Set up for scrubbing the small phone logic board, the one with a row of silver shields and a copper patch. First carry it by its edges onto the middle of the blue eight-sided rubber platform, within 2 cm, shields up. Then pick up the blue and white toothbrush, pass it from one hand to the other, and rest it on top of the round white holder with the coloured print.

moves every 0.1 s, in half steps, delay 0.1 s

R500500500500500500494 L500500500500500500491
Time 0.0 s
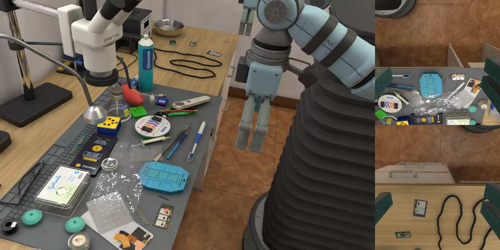C537 R567616563500600500475500403120e622573542 L539596370500600500475500403120e593560352

R497500496498498500500 L498500500
R492500489496494503489 L492502499502500502482
R484500477493486505500 L484504499503500506500
R475498462487478508493 L473506499503498508489
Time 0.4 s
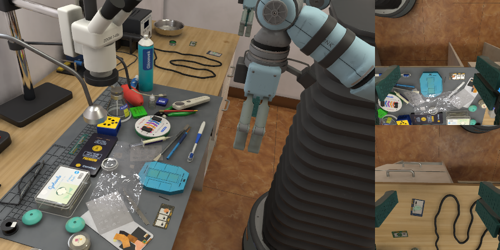C537 R566617561499600498478498402108e622573542 L538597370499600501475501403102e592560352

R469498453485472509500 L467508498505498507500
R467500449484470511493 L465510498506498509487
R466500447484470511500 L463510498506498511500
R468500447482470513493 L463510496504498511488
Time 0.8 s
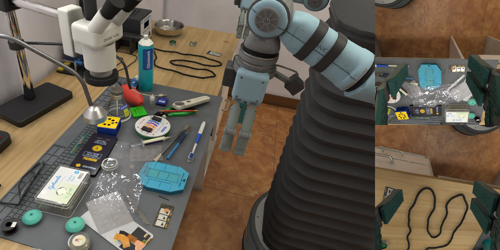C537 R560617552494599487499487401096e619573539 L531599369494600505476503403082e590561354

R468498445482470515500 L462510494504498511500
R468498445482472515493 L464510494502498510487
R468498445485472517500 L464510494502498510500
R468500445485472517493 L462510494502498512486
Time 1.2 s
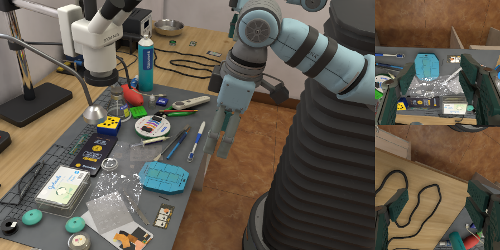C537 R553616540489596473522476405083e615573535 L524601368488599508477505403062e588561356

R469500442483472517500 L464510492502498512500
R469498440483472519493 L464510492502500512486
R471496442485474521500 L466512492500500512500
R471496440485474521493 L464514492500500512484
